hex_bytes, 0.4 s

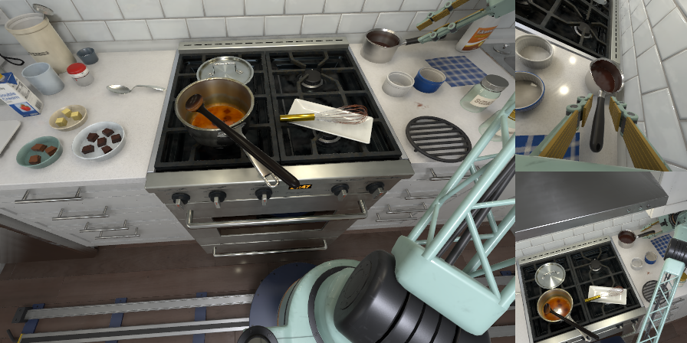R 619 411 873, -57 75 34, -2 -42 91, 43. Camera 524, 0 84 53, 100 0 0

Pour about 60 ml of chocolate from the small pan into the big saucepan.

7377FFAE5800800800C4A
